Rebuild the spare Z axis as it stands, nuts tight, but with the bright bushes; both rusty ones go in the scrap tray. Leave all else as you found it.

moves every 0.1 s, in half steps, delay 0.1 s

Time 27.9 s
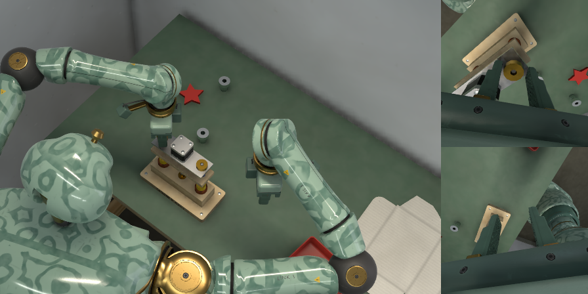C559 R538825415500600500500500400042e577801362 L482847460500600499508501600035e410790467

L500500497502622501500
L500500497500624500500
L498500499500624500500
L498500499500622500500
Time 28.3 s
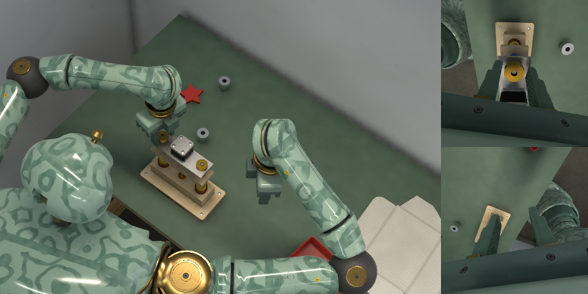C559 R538825415500600500500500400042e577801362 L482847460500600500589500546035e411802469

L500500497500622500500
L501500498500622500500e512552494
L500500500500622500500
L498500499500624500500e505524496
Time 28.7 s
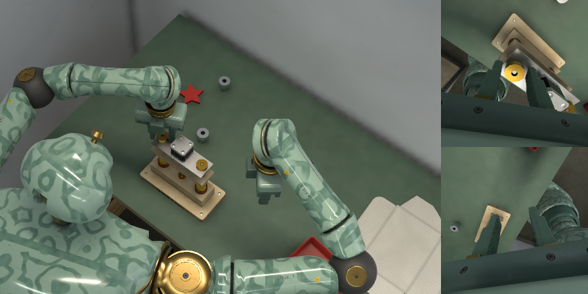C559 R538825415500600500500500400042e577800362 L482846460500600500592500460035e413812468

L498500499500622500500e500500500
L500500500500622500500e500498500
L500500500500622500500e500500500
L498500499500624500500e500502500
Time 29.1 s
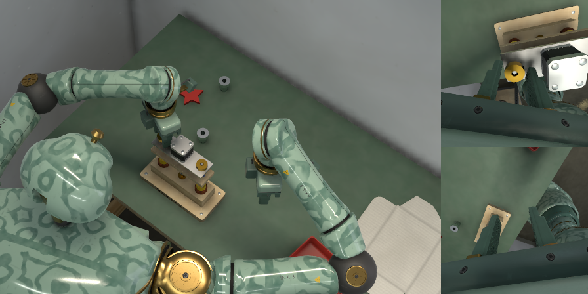C559 R538825415500600500500500400042e577800362 L482847460500600500537500407035e413813467

L498498499500624500500e501510498
L498498499498596499465
L501500498498548499500
hold
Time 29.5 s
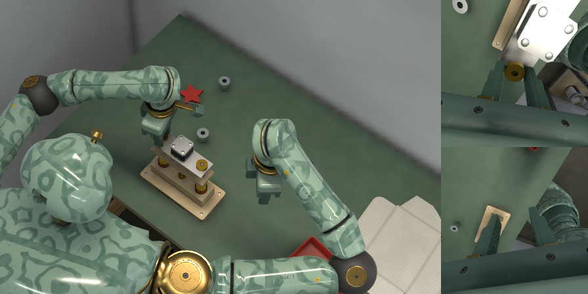C559 R538825415500600500500500400042e577801362 L482847460500600500452500412027e414815467

hold
L500500500500472500500
L500500500500424500500
L500498500500390500500
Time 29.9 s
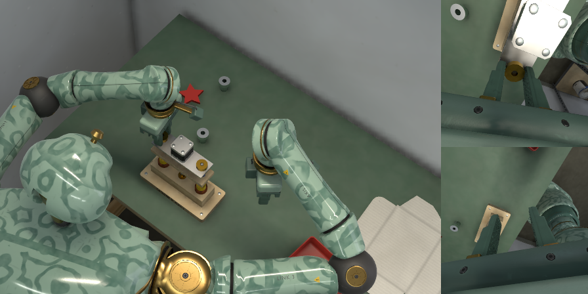C559 R538825415500600500500500400042e577800362 L482847460500600500463500407026e413813468

L500498500502378501500
L500498500502376501500
L500498500500378500500
L500498500500378500500
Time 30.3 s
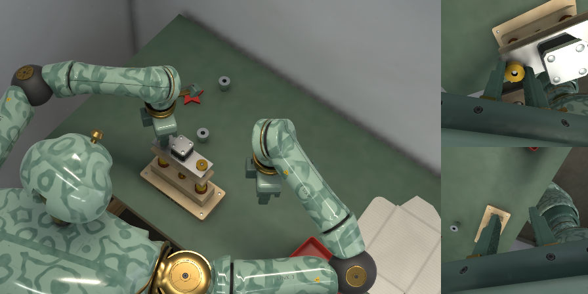C559 R538825415500600500500500400042e577801362 L482847460500600500548500412026e411802469

L500498500500378500500e495454496
L500498500500376500500
L502496501500376500500
L502496501500378500500
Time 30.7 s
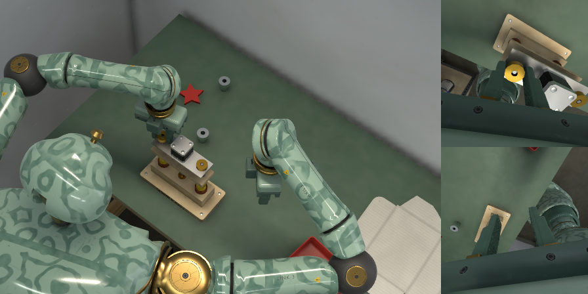C559 R538825415500600500500500400042e577800362 L482847460500600500599500483026e410792467

L502496501500378500500
L502496501500378500500
L502496501500376500500
L502496501500376500500
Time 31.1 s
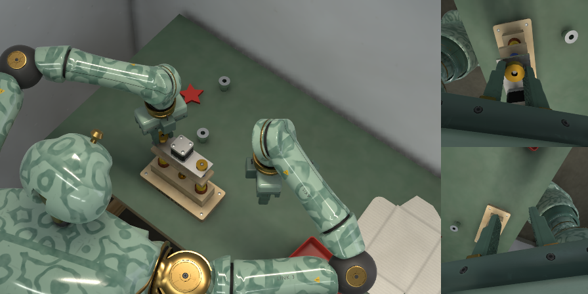C559 R538825415500600500500500400042e577800362 L482847460500600499582501557026e410785465

L502496501502378501500
L502494501502378501500
L502494501500378500500e511448468
L502494501501378498500e509460474
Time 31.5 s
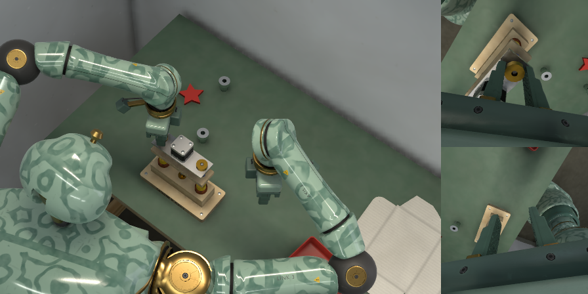C559 R538825415500600500500500400042e577800362 L482847460499600499495501600026e412772459

L502494501501378498500e505480486
L502494501501376498500e500494497
L502494501501376498500e498496499
L502494501501378498500e501498498
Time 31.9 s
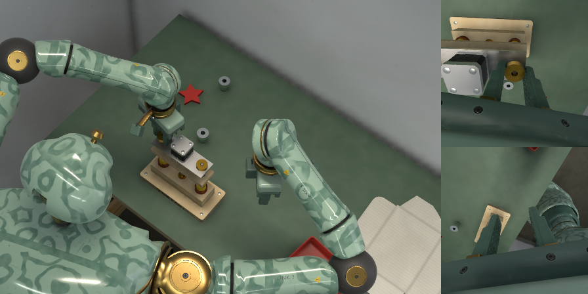C559 R538825415500600500500500400042e577800362 L482847460500600500419500558026e412770458

L502494501500378500500e500496497
L502494501500404500500e500496497
L502490501501452498500
L500490500
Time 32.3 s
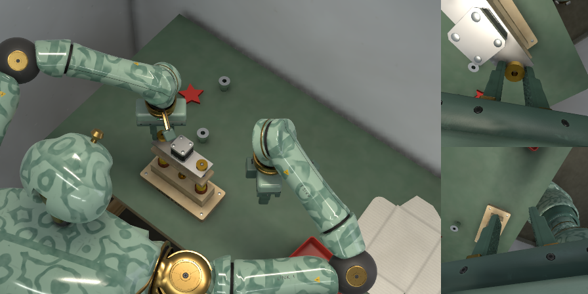C559 R538825415500600500500500400042e577800362 L482846460499600500401499487026e413769457

hold
hold
hold
R486502509500508500500 L500480500
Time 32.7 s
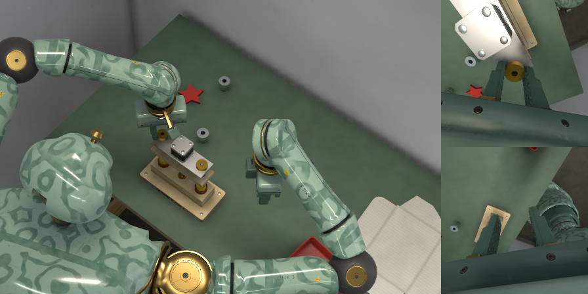C559 R538825415500600500500500400042e577800362 L482845460500600500401500484026e412768457

R472508521500518500500 L499466504e492496501
R447514540500532500500 L493476520500506500500e486514515
R428520556500544500500e483506597 L486502539499510502500e484532525
R416524569500550500500e473504610 L479536562500514500500e482542531
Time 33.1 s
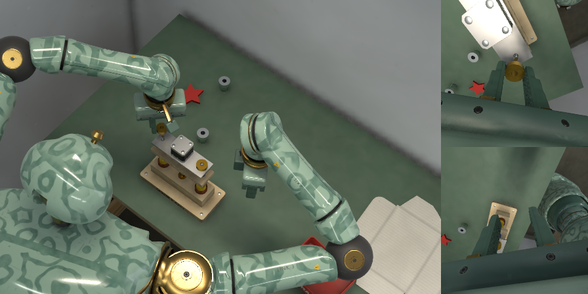C559 R530827421500600500483500401042e576801370 L481841463500600500401500487026e411769458

R413526570501554498500e461504613 L473562580500518500500
R414526568501554498500e454508608 L470576587500520500500
R419524564500550500500e450508597 L470582587500520500500
R440518550502536501500 L472588584503518500500
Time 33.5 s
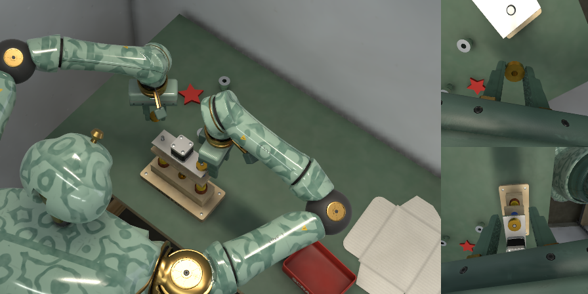C559 R510833437501600499444500417042e566803398 L475856482500600499400500502026e406784467

R462512531502524501500 L475594576503518500500
R480504513502512501500 L479600562503516500500
L483606550503512500500
L489602532
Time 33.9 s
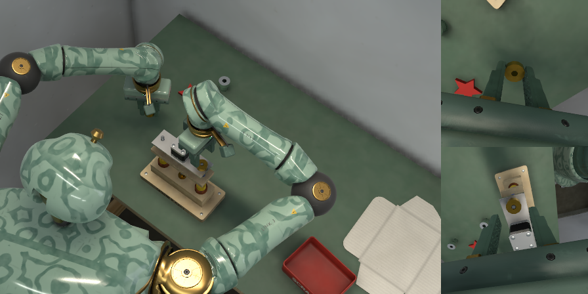C559 R505835441500600500435500424042e562804404 L471875494500600499401500512026e406797470

R501500498 L496588512501504498500
L500560503
L501536498
L501516498
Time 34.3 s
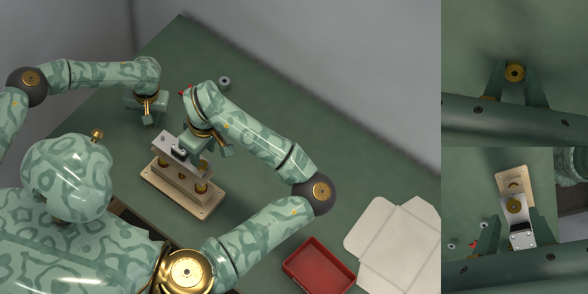C559 R505835441500600500435500424042e562804404 L470892497500600500401500514026e407811470

L501506498500500500516
hold
hold
hold
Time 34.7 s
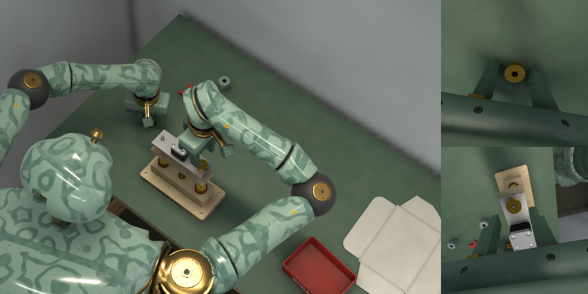C559 R505835441500600500435500424042e562804404 L470893497500600500401500514042e408812469

hold
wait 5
R500514500500504500500
R499532502500510500496
R498550503500512500500
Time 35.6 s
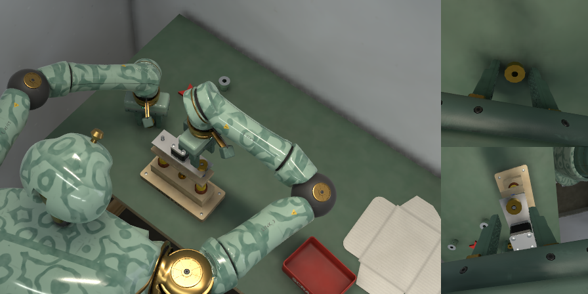C559 R505837442500600500434500425042e562805404 L470893497500600500401500514042e408812470

R499556504501512498500
R499548502
R500534500500502500500
R498518499
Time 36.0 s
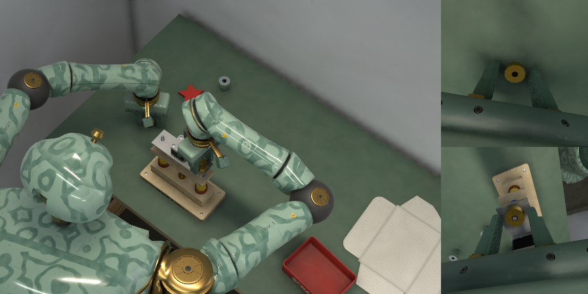C559 R505848442500600500429500429038e562812404 L470893497500600500401500514042e408812470

hold
hold
R500500497
R500496497500500500463
hold
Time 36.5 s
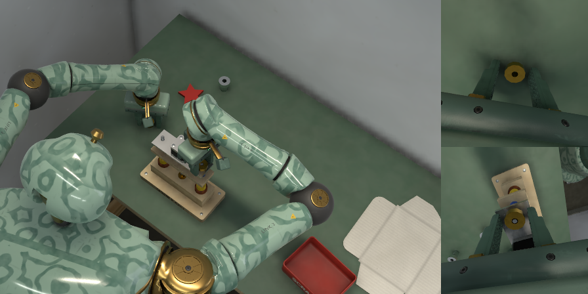C559 R505849442500600500429500429038e562814403 L470893497500600500401500514042e408812470

R500496497
hold
R498496499500492500500 L498494499
R498496499500452500500 L500478497
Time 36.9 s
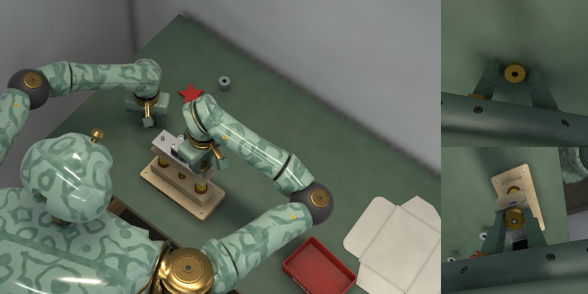C559 R505848442500600500430500428027e562814403 L470892497500600500401500514042e408812470

R500496497500406500500 L497458498500506500503
R501496498500382500500 L483432492500534500500e476452509
R501496498500376500500 L471412486500566500506
R501496498500376500500 L461402478500592500500
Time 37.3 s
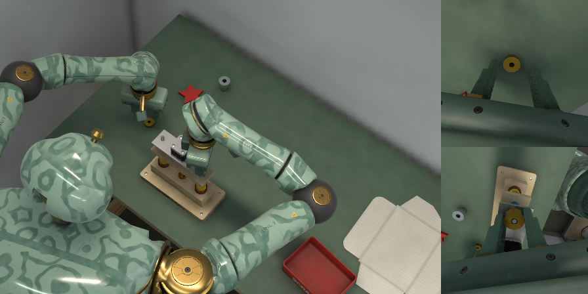C559 R505848442500600500500500400027e564808402 L467879496500600500407500537051e402803471

R500496500500378500500 L455402476500608503505
R500496500500378500500 L452402477500616503500
R500496500500376500500 L452402477499616502505
R500496500500376500500 L451404476499614502500
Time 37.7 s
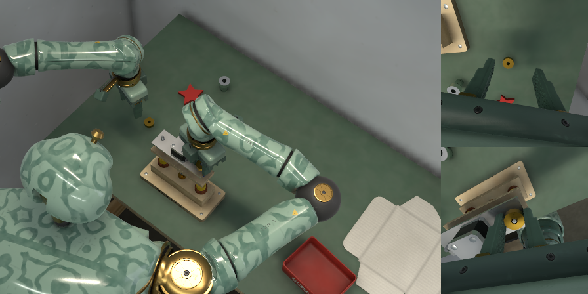C559 R505848442500600500571500429027e564804401 L459861492500600501453500588061e391796472

R500494500500378500500 L451404476499614502505
R500494500500378500500 L452406477499612502500
R500494500500376500500 L457412478499604502500
R499494502500376500500 L468434483499580502500
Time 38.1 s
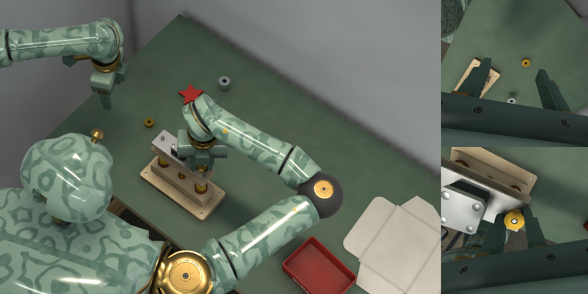C559 R505848442500600500597500522027e564797400 L448840487500600500539500592066e377790471

R499494502500378500500 L478456489499552502500
R499494502500378500500 L488478496499526502500
R499494502500376500500 L494492498500510500503
R499494502500376500500
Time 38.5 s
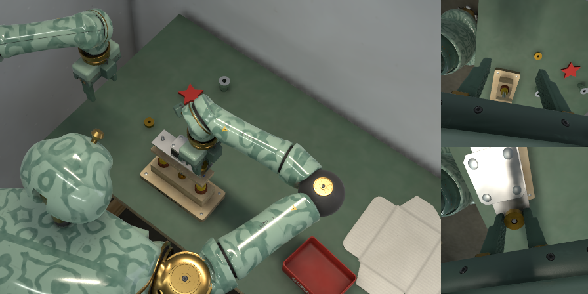C559 R505848442500600500554500584027e564794400 L445834486500600500561500580066e375788471

R499494502500378500500
R499494502500378500500
R499494502500376500500
R498494499498376499500
